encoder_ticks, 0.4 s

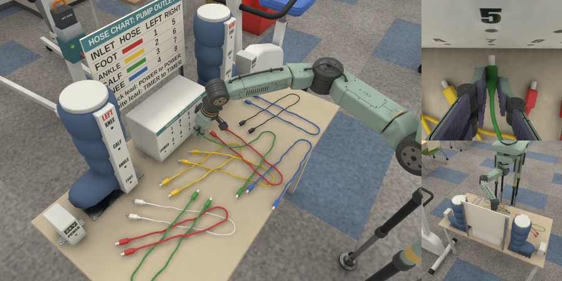R joints 24 94 -96 76 82 -74 53, 894 140 56, 29 0 -96, 0 -100 0, 13. Torso joints 618. Base. Camera 411 758 913, 37 -54 -76, -81 -59 2
2325,3118,954,2908,2979,1201,2652,13,618,0,0,2048

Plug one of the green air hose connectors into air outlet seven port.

2304,3122,946,2860,2995,1209,2624,6,617,0,0,2048
